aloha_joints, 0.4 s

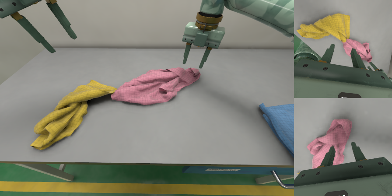R joints 125 26 -88 69 -124 123 27, 669 -172 242, 0 3 -100, -44 -90 -2, 50. L joints 136 46 -77 97 156 -129 -27, 562 206 366, 14 -17 -98, 74 -64 22, 50. Torso joints 98. Base. Head 0 48. Camera 270 0 485, 67 0 -74, 0 -100 0
[2.372, 0.796, -1.352, 1.695, 2.729, -2.258, -0.464, 0.45, 2.175, 0.457, -1.541, 1.209, -2.163, 2.149, 0.476, 0.45, 0.098, 0.000, 0.000, 0.000, 0.001, 0.838]

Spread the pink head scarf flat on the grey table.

[2.372, 0.796, -1.352, 1.695, 2.729, -2.258, -0.464, 0.45, 2.181, 0.449, -1.564, 1.193, -2.139, 2.125, 0.309, 0.45, 0.098, 0.000, 0.000, 0.000, 0.002, 0.837]
